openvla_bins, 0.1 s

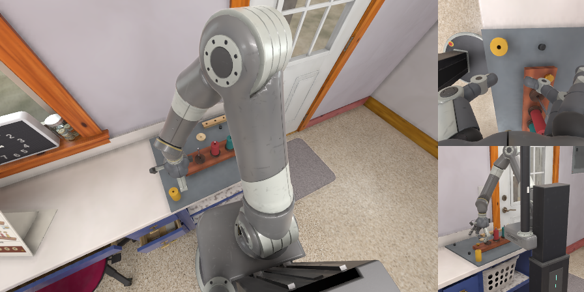R -176 142 794, -7 55 83, -36 -79 50, 50, tips 0 -39 164, 30 124 157, 0 35 162, -30 125 156. Base. Head -15 56. Camera 1662, 0 -57 -82

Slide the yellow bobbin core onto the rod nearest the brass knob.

122 137 128 132 136 123 84 128 131 126 128 127 128 128 126 128 128 128 129 128 128 128 128 128
